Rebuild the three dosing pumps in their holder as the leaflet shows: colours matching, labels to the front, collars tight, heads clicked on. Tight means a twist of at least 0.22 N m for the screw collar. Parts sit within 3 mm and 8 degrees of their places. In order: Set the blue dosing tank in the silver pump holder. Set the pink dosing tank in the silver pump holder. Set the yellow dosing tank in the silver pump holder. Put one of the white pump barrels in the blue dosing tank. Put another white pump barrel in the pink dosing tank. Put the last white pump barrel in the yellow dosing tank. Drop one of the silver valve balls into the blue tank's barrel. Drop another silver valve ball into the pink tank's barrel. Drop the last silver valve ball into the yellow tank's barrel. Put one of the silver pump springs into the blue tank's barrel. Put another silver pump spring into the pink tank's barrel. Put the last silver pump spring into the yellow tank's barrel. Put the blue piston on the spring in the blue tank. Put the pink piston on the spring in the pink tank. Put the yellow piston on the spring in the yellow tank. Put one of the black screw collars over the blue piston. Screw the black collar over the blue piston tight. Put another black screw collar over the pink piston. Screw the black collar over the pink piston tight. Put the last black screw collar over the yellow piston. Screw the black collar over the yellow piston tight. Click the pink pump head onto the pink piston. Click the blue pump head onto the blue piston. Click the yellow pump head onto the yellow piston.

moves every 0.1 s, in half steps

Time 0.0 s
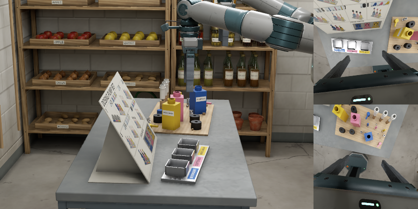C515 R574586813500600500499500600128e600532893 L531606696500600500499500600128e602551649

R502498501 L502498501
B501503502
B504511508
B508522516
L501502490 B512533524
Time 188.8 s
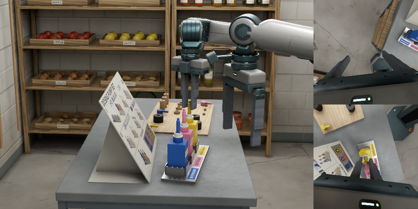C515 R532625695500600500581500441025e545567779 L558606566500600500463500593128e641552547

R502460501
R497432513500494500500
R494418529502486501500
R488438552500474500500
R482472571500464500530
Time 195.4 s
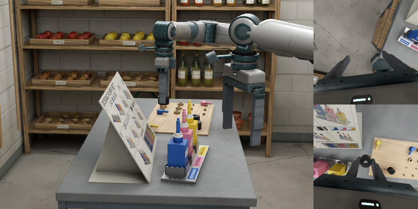C515 R510629733500600500515500599042e557573807 L558606566500600500463500593128e640552548

R519456365500460500500
R518456366498460499500e451476397
R518456366497462500500
R518456366499462502500
R519456365499460502500
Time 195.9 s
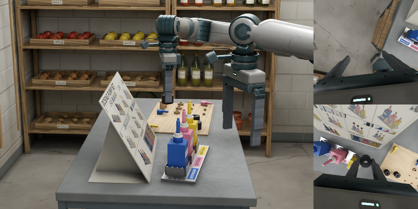C515 R514620705500600500487500599042e547568785 L558606566500600500463500593128e641552547

R518456366500460500500
R518456366500460500500
R519456368499460502500
R519456368499460502500
R519456368499460502500e497462370
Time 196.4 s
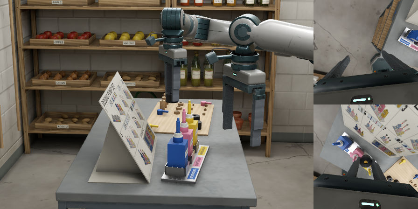C515 R517611676501600500458500591042e542563759 L558606566500600500463500593128e641552547

R518458366499460502500e505450366
R516462368499462502500e514448368
R515466372499462502500
R515482385499466502500
R513504404499470502500
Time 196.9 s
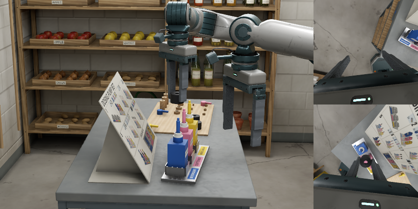C515 R521605649501600501435500576042e544554732 L558606566500600500463500593128e641552547

R508534437
R506558468499490502500
R504566493
R503562500
R502550504
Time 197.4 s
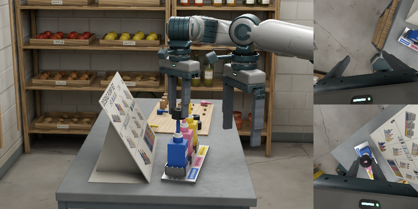C515 R521616643500600500430500572042e545559724 L558606566500600500463500593128e641552547

R503540503
R503524503
hold
R500502503
hold
hold
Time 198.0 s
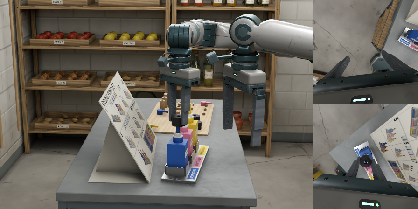C515 R521621643500600500430500572042e544563725 L558606566500600500463500593128e641552547

hold
hold
R501498506
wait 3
R502498504
hold
hold
R502502504
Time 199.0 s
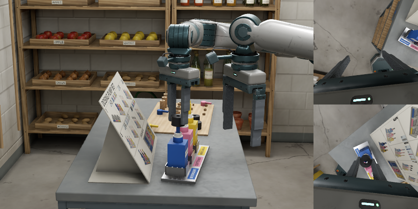C515 R521621643500600500430500572042e544563725 L558606566500600500463500593128e641552547

R503506503
R503514503
R503520503
R502528504
R502534504
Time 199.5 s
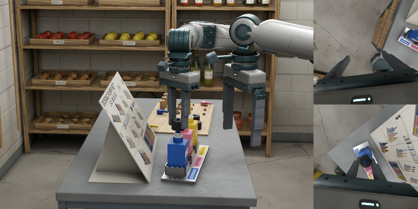C515 R521625643500600500430500572042e544565726 L558606566500600500463500593128e641552547

R502534504
R502532504
R502524501
R503520503
R502512504
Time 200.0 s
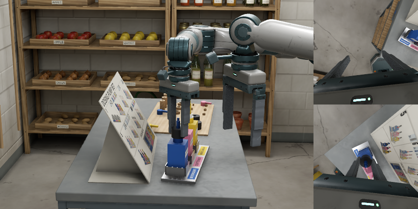C515 R521632643500600500430500572042e543568726 L558606566500600500463500593128e641552547

R502506504
hold
hold
hold
R502502504500546500500
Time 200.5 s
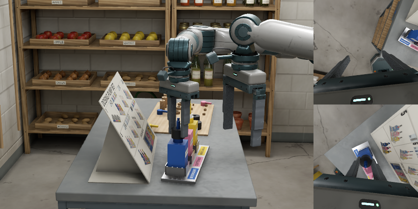C515 R521632643500600500431500572042e543569726 L558606566500600500463500593128e641552547

R502502504500592500500
R502502504500628500500
R500502503500638500500
R500502503500642500500
R500502503500642500500
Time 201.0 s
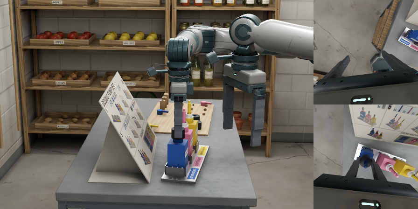C515 R521632643500600500514500599042e543568726 L558606566500600500463500593128e641552547

R500502503500644500500
R500502503500644500500
R502502504502644501500
R502502504502644501500e502492494
R502502504502644501500
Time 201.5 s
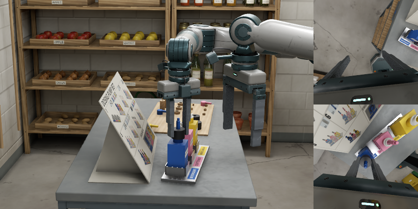C515 R521632643500600500592500538042e543568726 L558606566500600500463500593128e641552547

R502502504500644500500
R502502504500644500500
R502502504500644500500
R502502504500644500500
R502502504500644500500
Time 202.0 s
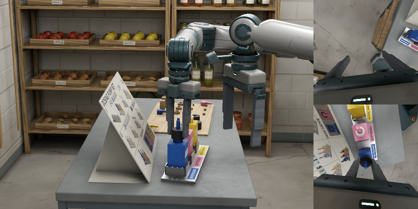C515 R521632643500600500580500440042e543566726 L558606566500600500463500593128e641552547

R502502504501644498500
R502502504501644498500
R502502504500644500500
R502502504500644500500
R502502504500642500500
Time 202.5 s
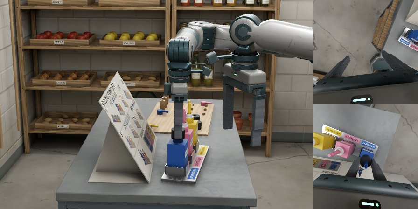C515 R521632643500600500489500401042e544565726 L558606566500600500463500593128e641552547

R502502504500642500500
R502502504500644500500
R502502504500636500500
R502502504500598500500
R502502504500554500512
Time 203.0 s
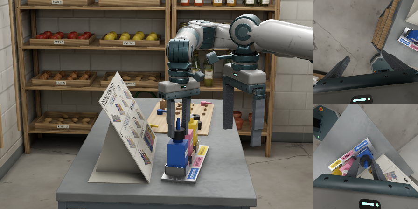C515 R521632644500600500415500447042e544564726 L558606566500600500463500593128e641552547

hold
hold
hold
R502496501498492499500
R502496501498454499500
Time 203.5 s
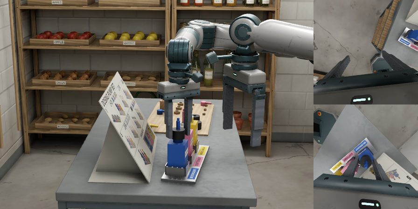C515 R521633644500600500414500449054e544564726 L558606566500600500463500593128e641552547

R502498501500410500500
R502500504500376500500
R503500503500362500500
R502498504500358500500
R503498503500358500500
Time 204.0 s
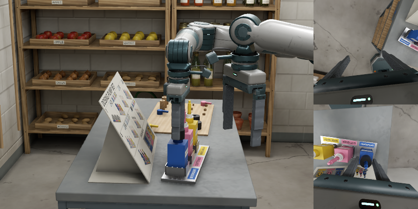C515 R521633644500600500486500401054e544566726 L558606566500600500463500593128e641552547

R503498503500358500500
R502498501500358500500
R500498503500358500500
R500498503498358499500
R502498504498358499500
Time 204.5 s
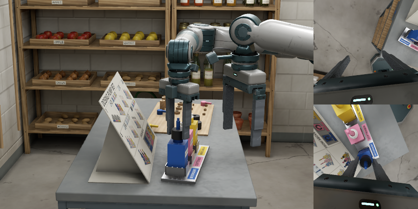C515 R521633643500600501578500438054e544567726 L558606566500600500463500593128e641552547

R502498504498358499500e500504497
R502498504500358500500
R502498501500358500500
R502500501500358500500
R502498501500358500500
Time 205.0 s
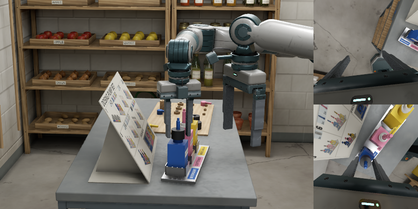C515 R521633643500600500597500526054e543567726 L558606566500600500463500593128e641552547

R502498504498358499500
R502498504498358499500
R502498504500358500500
R502498501500358500500
R502498501500358500500
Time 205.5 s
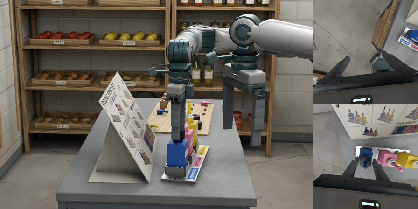C515 R521633644500600500527500596054e543568726 L558606566500600500463500593128e641552547

R502498501500358500500
R502498504500358500500
R502498504500366500500
R502498504500404500500
R502498504500448500500
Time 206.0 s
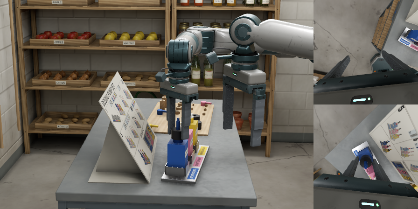C515 R521633644500600500433500574054e543569726 L558606566500600500463500593128e641552547

hold
hold
R502498501
R502498501500500500479
hold
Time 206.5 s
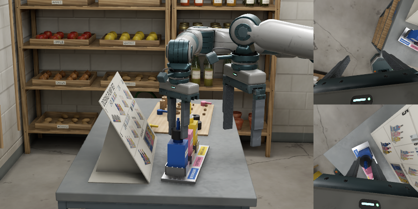C515 R521633643500600500430500571041e543569726 L558606566500600500463500593128e641552547

hold
hold
R502498504500508500500
R502498504500546500500
R502498504500590500500
R503498503500624500500
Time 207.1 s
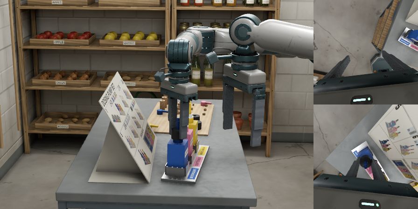C515 R521633644500600500447500585041e543569726 L558606566500600500463500593128e641552547

R503498503499638502500
R503498503499642502500
R500498503500642500500
R500498503498642499500
R500498503498642499500e502492494
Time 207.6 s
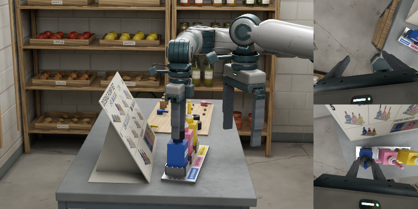C515 R521633643500600500544500590041e543569726 L558606566500600500463500593128e641552547

R502498504500642500500
R503498503500642500500
R503498503500642500500
R503498503500642500500
R502498504500642500500
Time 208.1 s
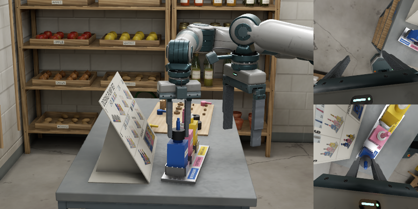C515 R521633643500600500600500508041e543567726 L558606566500600500463500593128e641553547

R502498504500642500500
R502498504500644500500
R502498504500644500500
R502498504500644500500
R503498503501642498500
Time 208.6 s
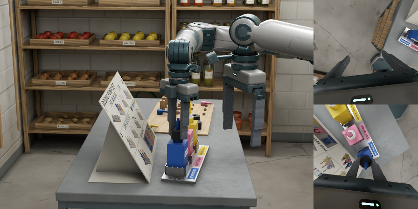C515 R521633643499600500565500424041e544566726 L558606566500600500463500593128e641553547

R503498503501642498500
R503498503501642498500
R505498504500642500500
R505498504500642500500
R505498504500642500500
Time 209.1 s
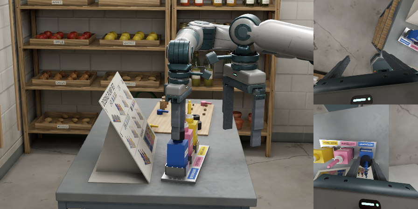C515 R521633643499600500468500405041e544565726 L558606566500600500463500593128e641553547

R503498503500634497500
R503498503500596497500
R503498503500552497500
R503498503
hold
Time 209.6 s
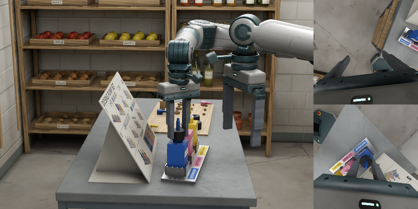C515 R521633644500600500413500451041e544564726 L558606566500600500463500593128e641553547

hold
hold
R503498503500500500513
hold
hold
hold
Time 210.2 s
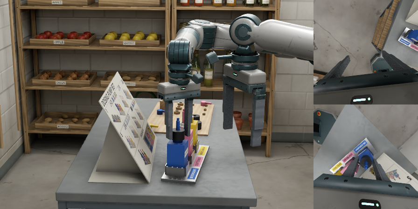C515 R521633643500600500413500451054e544564726 L558606566500600500463500593128e641553547

R502498504498476499500
R502498504498432499500
R502498504500390500500
R500498503500368500500
R502498501500360500500
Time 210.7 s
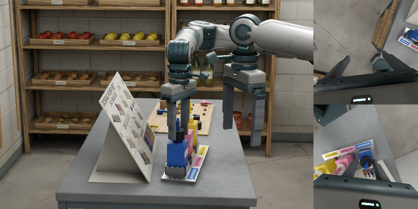C515 R521633644500600500448500415054e544565726 L558606566500600500463500593128e641553548

R500498503500358500500
R502498504500358500500
R502498504500358500500
R503498503500358500500
R502498501500358500500
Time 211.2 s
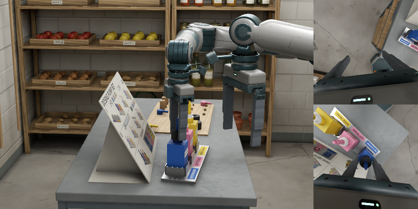C515 R521633644500600501537501407054e544567726 L558606566500600500463500593128e641553548

R502498501498358499500
R500498503498358499500
R502498504498358499500
R502498504499358502500
R502498504499358502500
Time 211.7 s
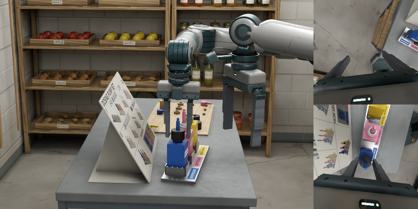C515 R521633643500600500600500495054e543568726 L558606566500600500463500593128e641553548

R502498504500358500500
R500498503500358500500
R502498501500358500500e501502493
R502498501500358500500
R503498503500358500500
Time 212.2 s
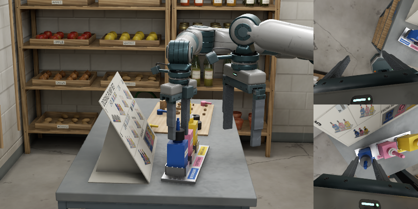C515 R521633643500600500555500583054e543569726 L558606566500600500463500593128e641552547

R502500504500358500500
R500498503500358500500
R500498503500358500500
R502498501500358500500
R503498503500382500500
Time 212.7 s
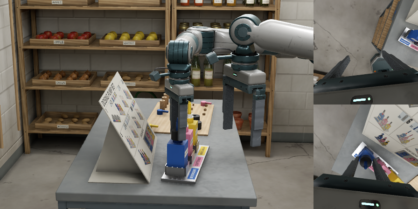C515 R521634643500600500456500590054e543569726 L558606566500600500463500593128e641552547

R503498503500426500500
R502498504
hold
hold
hold
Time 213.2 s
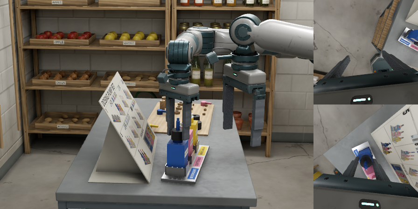C515 R521634644500600500430500571054e543570726 L558606566500600500463500593128e641552547

R500498503500500500478
hold
hold
R503498503
R503498503500526500500
